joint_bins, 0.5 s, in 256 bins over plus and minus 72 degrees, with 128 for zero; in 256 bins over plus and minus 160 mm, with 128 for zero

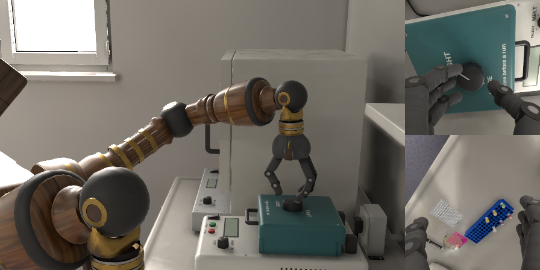R joints 105 -23 11 6 -115 -65, 677 34 224, 0 0 -100, 0 100 0, 126, tips 0 -75 145, 23 74 147, 0 74 147, -23 74 147. L joints 8 115 76 -69 102 -161, 402 668 240, 3 3 -100, -85 -53 -4, 45, tips 0 31 145, 23 -23 145, 0 -32 147, -23 -21 145. Torso joints 613. Camera 1117 -204 653, -75 62 -24, 64 77 0

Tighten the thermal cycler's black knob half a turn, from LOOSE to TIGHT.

128 128 128 128 128 128 255 128 128 128 128 128 128 128 128 128 128 128 128 163 118 158 104 133 148 135 128 138 128 128 114 129 128 118 128 128 113 129 128
